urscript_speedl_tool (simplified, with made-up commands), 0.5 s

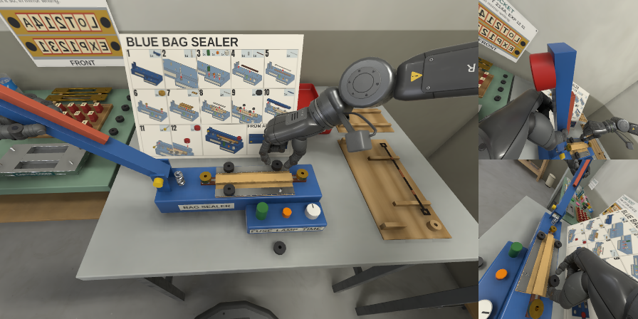R 92 359 291, 0 100 0, -98 0 20, 16, tips 16 25 124, 15 69 125, 6 44 66, -10 41 58, -22 41 53. L -292 204 246, 98 17 4, 4 0 -100, 16, tips 15 -24 124, 15 -66 126, 6 -45 62, -10 -43 55, -22 -41 51. Base. Head -4 40. Camera 447, 1 77 64, 100 -1 0

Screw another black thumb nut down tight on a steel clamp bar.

right: speedl(in_tool([-0.001, -0.001, 0.001, 0.01, 0.00, -1.10]), a=5)
right: rq_move(209)
right: set_thumb([0.000, 0.000, 0.000])
right: set_index([0.000, 0.002, 0.000])
right: set_middle([0.000, -0.004, 0.009])
right: set_ring([0.000, -0.003, 0.011])
right: set_little([-0.001, -0.001, 0.006])
left: speedl(in_tool([0.001, 0.000, 0.001, 0.00, 0.00, 0.00]), a=5)
left: rq_move(252)
left: set_thumb([0.000, 0.000, 0.000])
left: set_index([0.000, 0.000, 0.000])
left: set_middle([0.000, 0.000, 0.000])
left: set_ring([0.000, 0.000, 0.000])
left: set_little([0.000, 0.000, 0.000])
set_base([0.000, 0.000, 0.000])
set_head([0.00, 0.00])
